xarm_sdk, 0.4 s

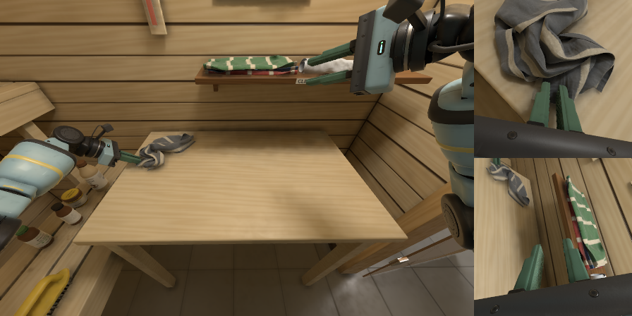R 574 -159 1177, 66 63 -40, 52 -1 85, 28. L 697 414 820, 38 -56 -73, -83 -56 0, 10. Base. Head 0 42. Camera 216 0 1261, 74 0 -67, 0 -100 0
right.set_servo_cartesian([574.2, -158.9, 1176.5, 115.2, -19.7, 124.8])
right.set_gripper_position(213)
left.set_servo_cartesian([697.0, 414.2, 820.2, -179.8, -42.8, -56.0])
left.set_gripper_position(80)
base.move(0.0, 0.0, 0.0)
head.move(-0.1, 42.0)

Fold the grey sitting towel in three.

right.set_servo_cartesian([574.0, -159.2, 1176.7, 115.2, -19.7, 124.8])
left.set_servo_cartesian([698.6, 410.8, 822.6, -180.1, -41.7, -52.9])
left.set_gripper_position(216)
base.move(-0.1, 0.0, 0.0)
head.move(-0.2, 41.9)
